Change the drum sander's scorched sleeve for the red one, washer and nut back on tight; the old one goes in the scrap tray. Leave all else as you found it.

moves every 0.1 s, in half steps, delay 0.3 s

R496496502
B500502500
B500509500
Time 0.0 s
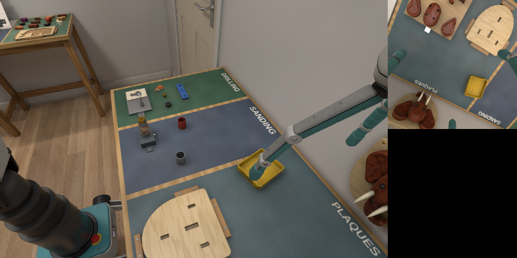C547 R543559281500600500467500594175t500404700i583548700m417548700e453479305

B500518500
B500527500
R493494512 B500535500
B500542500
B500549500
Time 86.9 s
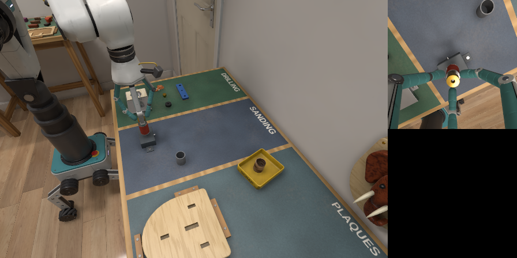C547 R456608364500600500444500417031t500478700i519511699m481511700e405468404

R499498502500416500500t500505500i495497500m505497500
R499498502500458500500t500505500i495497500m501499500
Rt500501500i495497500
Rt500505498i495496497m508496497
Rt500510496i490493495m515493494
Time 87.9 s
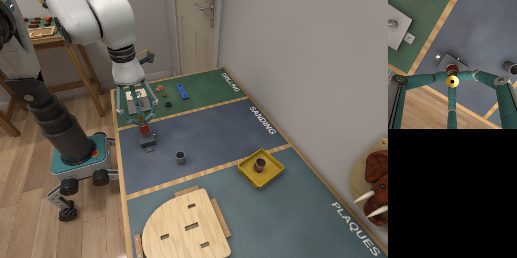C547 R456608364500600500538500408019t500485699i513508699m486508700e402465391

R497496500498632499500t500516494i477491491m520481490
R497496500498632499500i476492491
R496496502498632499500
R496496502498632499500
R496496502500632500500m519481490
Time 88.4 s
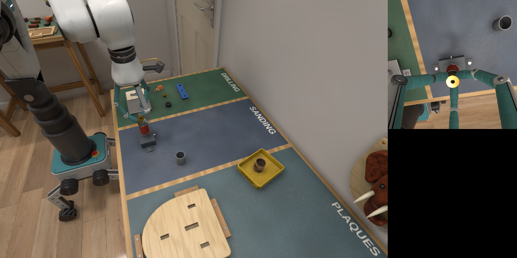C547 R456608364499600501455500410017t500486699i514506699m488511699e406470408

R498496503500632500500t500519493i473490489m522479488
R498496503500630500500t500521492i470489487m525477486e517534533
R498496503498630499500t500524491i467487485m528475484e507514511
R498496503498632499500e506506502
R498496503500632500500e505502496
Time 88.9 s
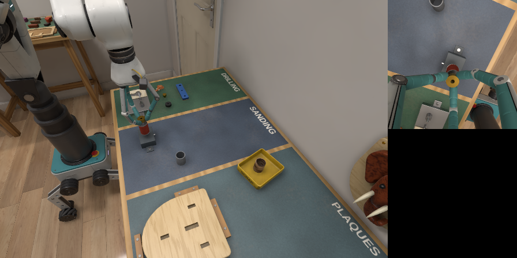C547 R456608363500600500400500493017t500486699i513506699m487510699e411481424

R499496504500632500500i467488485m527475485e505500494
R499496504500632500500e507504498
R499496504500632500500e505502496
R499496504500632500500e506500492
R500496503500632500500e508504496
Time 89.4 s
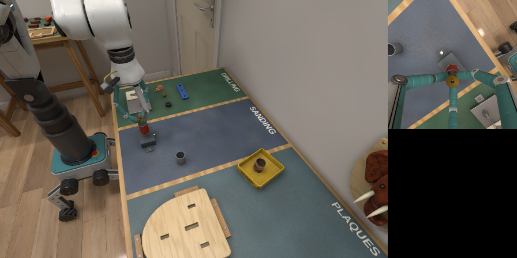C547 R456608363500600500443500582017t500486699i513507699m487509699e411483426

R500496503500632500500e506502495
R502496504498632499500e506500492
R502496501498632499500e506504495
R502496501500632500500i470488486m529476484e508502493
R501496498500632500500e510506497
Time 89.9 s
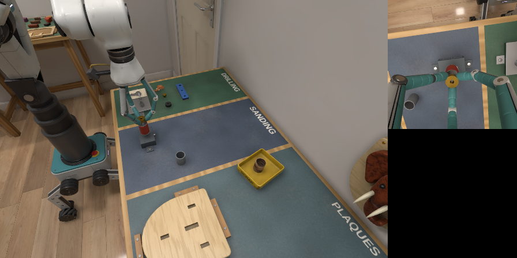C547 R455608364500600500550500586017t500485699i511507699m486508699e411483427

R501496498500632500500e509504495
R500496497500632500500i473486487m531478484e507498491
R498496499498632499500e508508499
R498496499498624499500t500518493i480488491m524484489
Rt500506498i493496497m508494497
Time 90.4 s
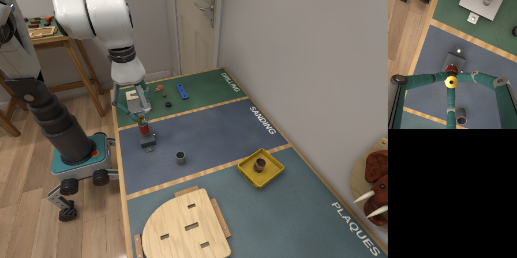C547 R456608364499600500599501511017t500485699i509509698m484506700e411484427

R496496499500520500500t500499500i500501500m499500500
R496496499501452498500t500499500i501501500m499500500e501482473
R496496499500406500500t500499500i501501500m498500500e494464455
R497496500500380500500t500498500i501501500
R497498500500372500500t500496500i502501500m497502500e489454439
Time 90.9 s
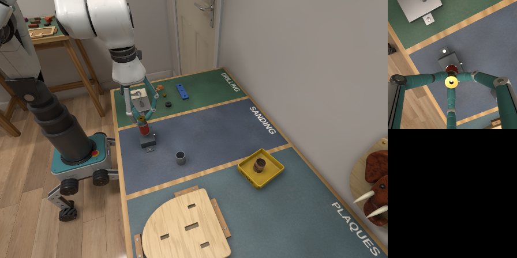C547 R456608364499600500581500442019t500484699i511509699m484507700e412486430

R499498502500370500500i502501499
R499498502500370500500i503501500e486454426
R498496503500370500500i504500500m500502500
R496496502500370500500
R497496500500368500500i503499501m501501500e490472434
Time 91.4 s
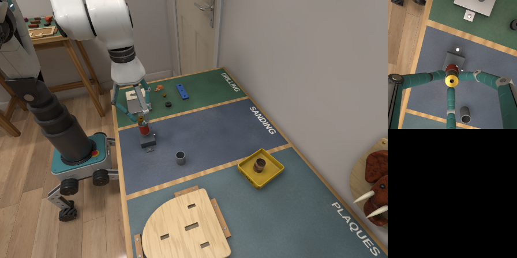C547 R456608364500600500597500524027t500479699i514511699m480509700e409477419

R499496502500370500500e497486458
R499498502500370500500e503498482
R498498503500370500500e506502492
R496498502500370500500e507506501
R496496502500370500500e508506503
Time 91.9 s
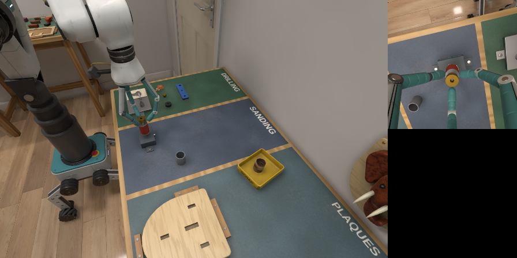C547 R456608364500600500530500595031t500479699i519511700m480510700e405469404

R497496500500370500500e509506502
R499496502500370500500e508504496
R497498500500368500500e508504493
R497498500500368500500e508502493
R497498500501370498500e506502495
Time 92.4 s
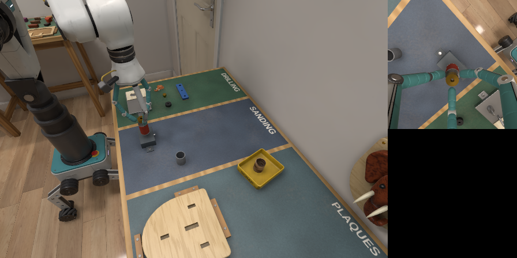C547 R456608364500600500435500576031t500479699i519511700m481510700e405469405

R497498500501370498500e506502495
R497498500500370500500e506504495
R499496502498370499500e505502494
R499496502500370500500e506502495
R496496502500368500500e508502493
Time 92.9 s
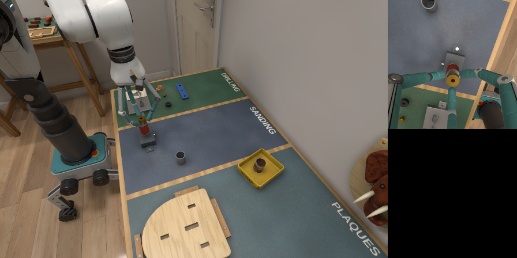C547 R456608364500600501401500484031t500479699i519511700m481510700e405469404

R497498500500368500500e505500486
R497498500500370500500t500502501i497498500m504499500
R497498500500370500500t500504501i495497500m506498500e493484431
R499496502501378498500t500505500i495497500m506497500
R497498500501414498500t500506500i495497500m505497500
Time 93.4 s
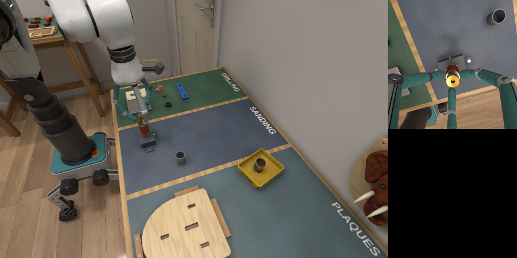C547 R456608364500600500463500407031t500479699i519511700m481510700e405468403

R499496502500458500500t500506499i495497499m501499499
Rt500509497i489493496m513494495
Rt500518493i478486490m525488489
Rt500525489i470481484m534482484
R497496500500508500500
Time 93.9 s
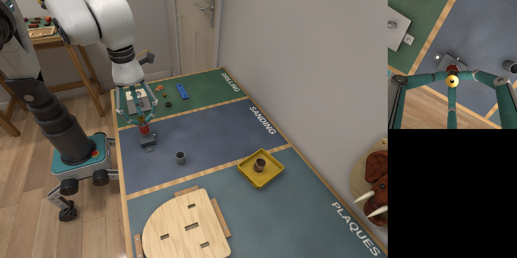C547 R456608364500600500538500408020t500483700i514508700m485508701e402464390

R499496502500546500500i471480484e514510531
R498496503500590500500i471480485m531483485
R498496503500620500500e525528582
R498496503500630500500
R499496502498632499500
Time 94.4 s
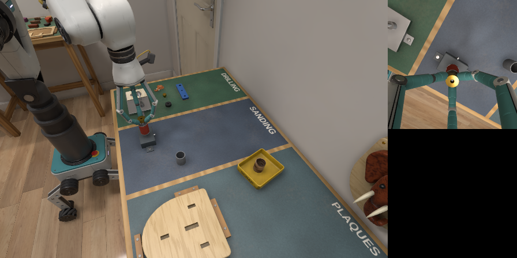C547 R456608364499600500524500403017t500485699i512508699m487508699e404466396

R499496502498632499500
R499496502498632499500
R499496502501632498500
R499496502501632498500
R499496502500632500500
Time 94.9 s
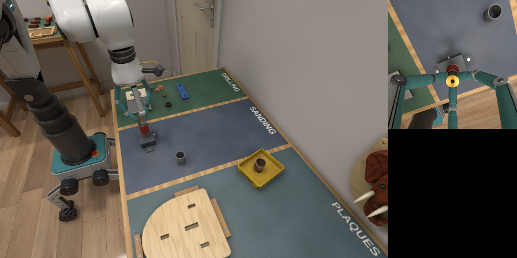C547 R456608364499600500438500422017t500486698i513508699m488508699e407472412

R498496503500630500500e515534537
R498496503498630499500e510522520
R497496500498632499500t500522492m528481485e505508504
R497496500500632500500e505500494
R497496500500632500500t500516495i476487489m518485491e506504495
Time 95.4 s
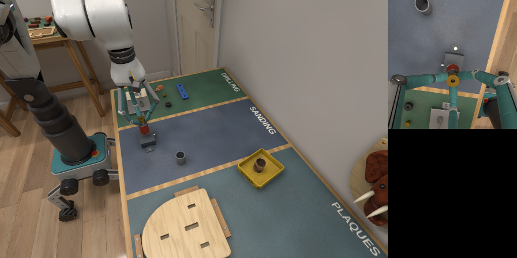C547 R456608364500600501401500513017t500486698i514508700m489509699e411483426

R497496500500632500500t500515495i476488490e506502495
R496496502500634500500t500516495i475487489e505500494
R498496503500634500500e507504498
R497496500500632500500e507504498
R499496502500632500500e506500492
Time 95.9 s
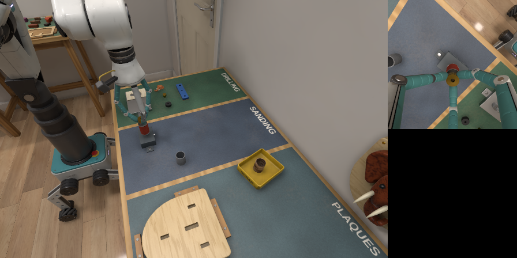C547 R456608364500600500460500592017t500485699i514507700m489508699e411483427

R496496502500632500500t500518494i475487489m520487491e508504496
R496496502500632500500e507504498
R498496503500632500500t500519493i474486488m521486490e505500494
R498496503500634500500m522485490e506504495
R498496503500634500500t500522492i472484487m525484488e507504498
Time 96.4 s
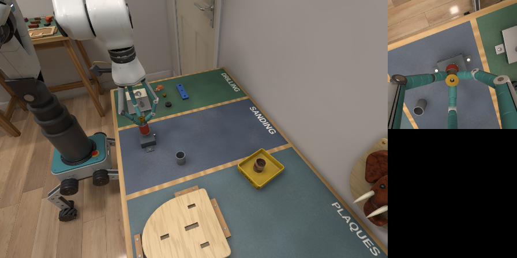C547 R456608364500600500559500581017t500484699i514507699m488507699e411483427

R498496503500632500500t500524491i469482485m529483486e508506499
R498496503500632500500i469482484e510510503
R498496503501624498500t500519493i477486489m522487490e512520514
Rt500506498i492495497m508495497
R498496503498520499500t500499500i501500500m499500500
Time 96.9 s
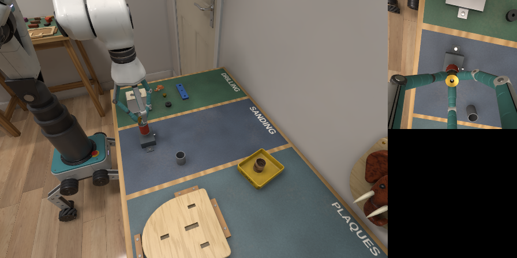C547 R456608364499600500600501491017t500484699i512508699m487507699e411483427

R498496503500454500500t500498500e502486478
R498496503500406500500t500498500i502500500m499500500
R499496502500380500500t500498500i502500500m500501500e491456443
R497498500500372500500t500496500i504502500m499503499
R499498502500370500500t500498500i503502500
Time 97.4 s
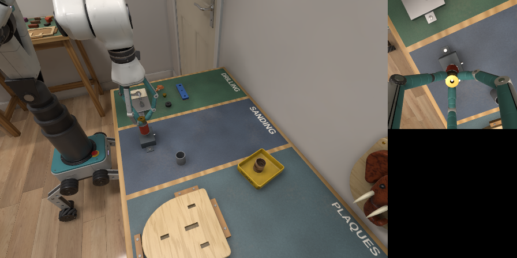C547 R456608364499600500586500449021t500483699i514509699m484508700e412485429

R497498500500370500500t500499500m497502500e487456425
R497498500500370500500i501501500
R497496500500370500500t500499500
R497496500500368500500e493476444
R499496502500370500500i501500500e500490470
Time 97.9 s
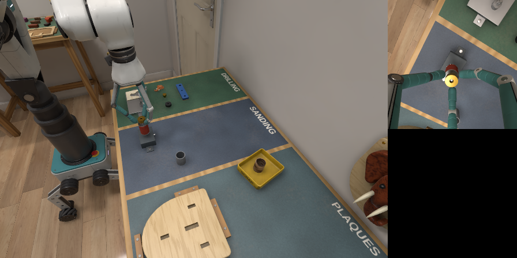C547 R456608364500600499590501543028t500479699i518510699m482510699e408475416

R498498503500370500500e504500488
R498498503500370500500e506502495
R496498502500370500500e506502495
R497496500500370500500e506502495
R497496500500370500500e506502492
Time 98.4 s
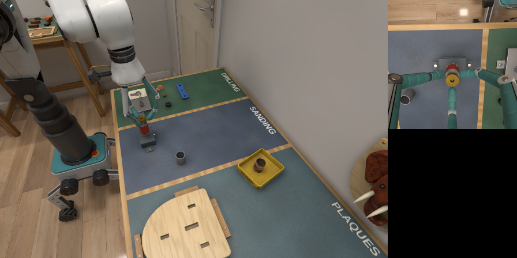C547 R456608364500600500510500599031t500478699i519511699m481511700e405469405

R499496502500370500500e506502492
R499498502500370500500e506502492
R497498500500368500500e508504493
R497498500500368500500e506504495
R497496500501370498500e506502495
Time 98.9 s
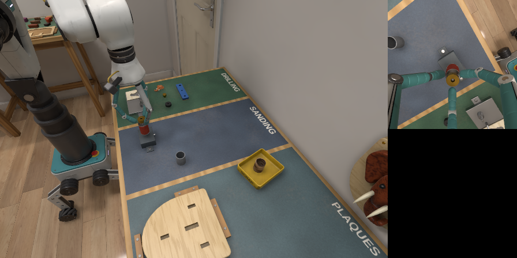C547 R456608364500600500421500561031t500478699i519511699m481511700e405468404

R496496502501370498500e506502492
R496498502500370500500e506502492
R499498502500370500500e508504493
R499498502500370500500e505500486
R497498500500368500500
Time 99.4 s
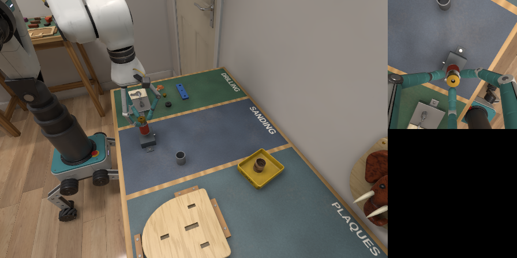C547 R456608364500600500407500464031t500478699i519511699m481511700e405468403

R496498502500368500500t500502500i498499500m503499500e493482431
R497496500500370500500t500504500i496498500m505498500
R497496500500378500500i496498500m505497500
R499496502501416498500t500504500i496498500m504497500e497492442
R499496502501458498500t500504500i496498500m500499500
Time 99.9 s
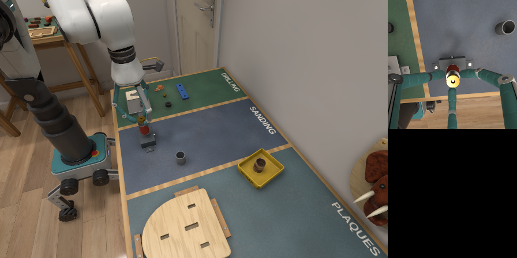C547 R456608364500600500482500402030t500479699i519511699m482511700e404466397

Rt500504500i496497500
Rt500504499i495496498m508497497
Rt500512495i484490493m521490492
R497498500500508500500t500516493i479487490m526486489
R497498500500546500500m525487490
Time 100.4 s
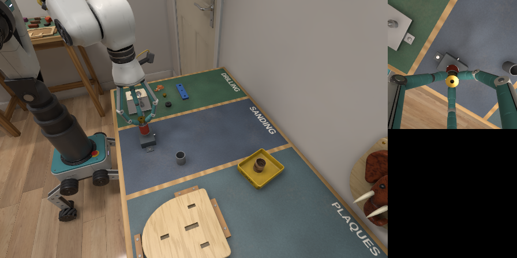C547 R456608364500600500539500408021t500484700i514509700m484508700e402464387

R499498502500590500500t500515495i478489491
R499496502500620500500i478491491m523488490
R498496503500630500500e526532588
R496496502500632500500m523487490
R496496502500632500500
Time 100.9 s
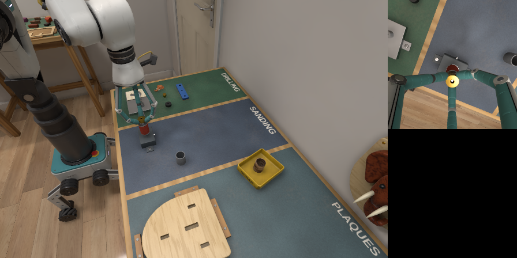C547 R456608364500600501515501401018t500485698i514506699m486507699e403465391

R496496502500632500500
R496498502500632500500t500516494i473489488m526485488
R498498503500632500500t500519493i470487486m529483486
R498496503500632500500t500517494i473489488m526485488
R498496503499630502500t500518494i470487487m529484487
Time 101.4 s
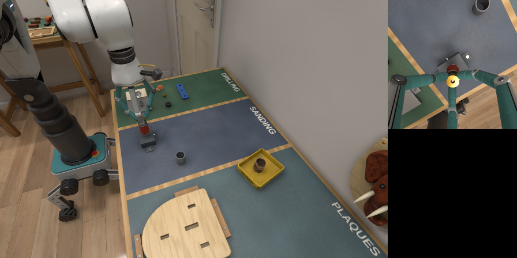C547 R456608364500600501423500436018t500486698i514507699m486508699e407472411

R498496503499630502500t500521492i467486485m532482485e516534535
R498496503500632500500e511520519
R498496503498632499500i467487485m531482485e506506502
R498496503500632500500e504500495
R499496504500632500500e505504496
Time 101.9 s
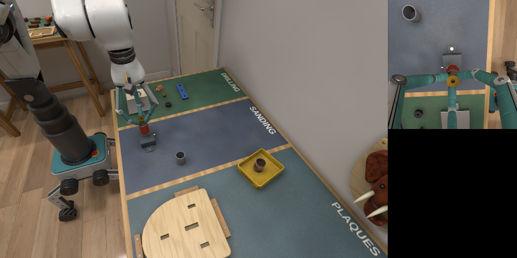C547 R456608364500600500406500533017t500486698i514507699m487507699e411483426

R499496504500632500500e507504498
R499496504500632500500e507504498
R499496504500632500500i466488485m531483485e506502495
R499496504500632500500e508502493
R500496503500632500500e508502493
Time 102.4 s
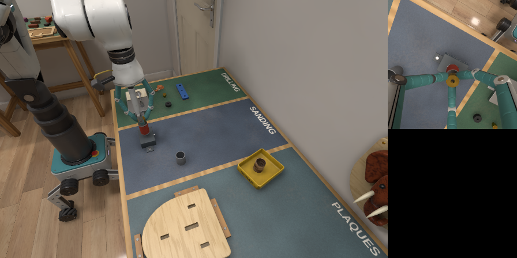C547 R456608363500600500480500598017t500486698i514507699m487507699e411483427

R500496503500632500500m533485485e508502493
R500496503500632500500i470484485e506500492
R500496503500632500500i476479487e506500492
R499496502500632500500e510506497
R499496502500632500500i477478487m533486485e508502493
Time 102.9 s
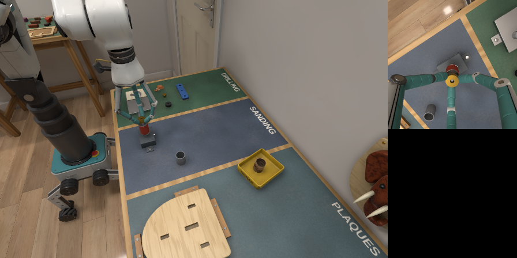C547 R456609364500600500574500567017t500485698i508512698m486506699e411484427

R499496502500632500500e512514504
R499496502500624500500t500517494i482483490m525489489
Rt500506498i493494497m509496497
R498496503500520500500t500499500i500501500m499500500e505498491
R496496502500452500500t500499500i501501500m499500500e490454447
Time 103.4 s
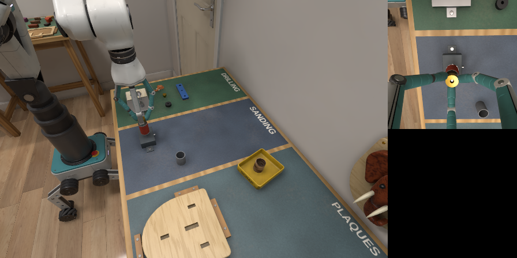C547 R456609364499600500595501470017t500485698i509511698m486506699e412484428

R497498500501404498500t500498500i501501500m499500500e485438425
R497498500501378498500t500498500i502500500m499501500e484442422
R499498502500370500500t500497500i503501500m498502500
R499496502500368500500
R497496500500368500500i504500500m498502499
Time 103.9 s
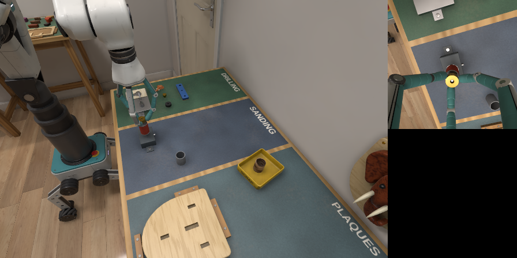C547 R456608364499600500594501465022t500483698i510513699m483506700e411481424

R497496500500370500500t500499501i505498501m499502500
R498498503500370500500e492474438
R499498502500368500500t500499501i503498501e498486460
R498498503500368500500i502499500m500501500e503494480
R497496500500368500500e505500491
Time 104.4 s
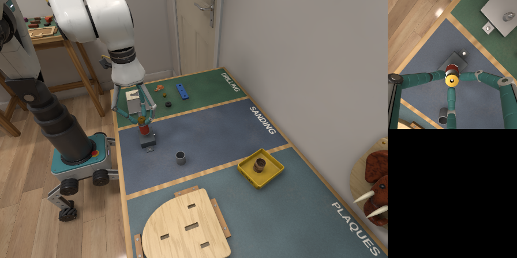C547 R456609364499600500579500562029t500479699i515513699m481509699e407471409

R496496502500368500500e503500492
R496498502501368498500e507506501
R499498502501370498500e508506503
R497498500500370500500e509506502
R497496500498368499500e507504498
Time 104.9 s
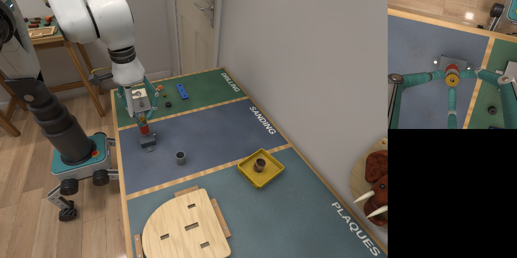C547 R456608364500600500488500599031t500478700i519511700m481511700e405468403

R497496500498368499500e505502494
R497496500500368500500e506502492
R498498503500368500500e507502491
R499498502500368500500t500503500i498498500m503499500e506498482
R497498500500368500500t500505500i496497500m505498500e503496480
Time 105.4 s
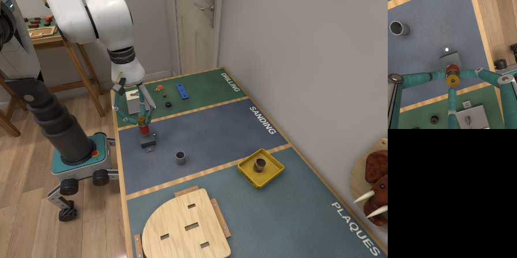C547 R456608364500600500409500541031t500478700i519511700m481511700e405469404

R497496500500376500500t500505500i496497500e503498480
R499498502500414500500t500505500i495498500m504497500
Rt500505500i495497500m504497500e505500491
R496496502501488498500t500505500i499500500m501500500
Rt500505498i493495497m509496497
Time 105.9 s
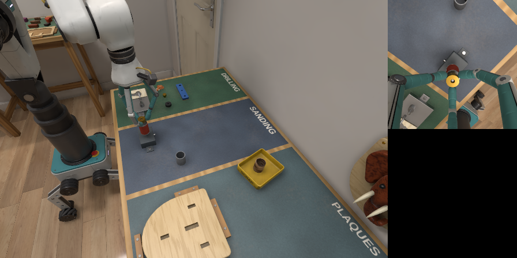C547 R456609364500600500417500444023t500483700i516509700m485509700e405468401

R497498500500500500500t500514494i481488491m520489491
Rt500523490i470482485m530483485
Rt500524490i469482485m532483485
R497496500500508500500m532484485
R497496500500544500500
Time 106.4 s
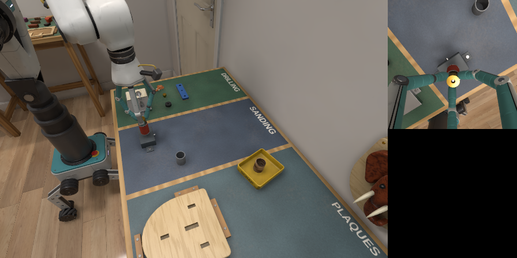C547 R456609364500600501429500429018t500486699i514508700m486507699e405467400

R496496502500586500500
R496496502498614499500i469484485
R496496502498624499500
R496496502500626500500i467485485m530483486
R496496502500628500500
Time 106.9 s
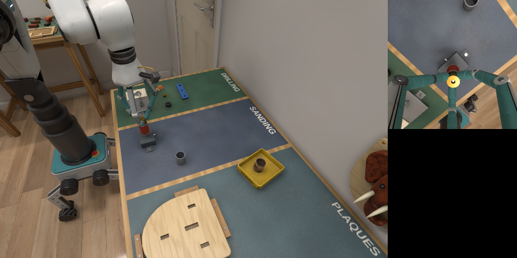C547 R456609364500600501415500448016t500487699i514507699m487508699e406469405

R496496502500628500500i467487485m529482486
R496496502500626500500
R495496504500626500500e516532532
R495496504500626500500e511518516
R496496505500626500500e506506502
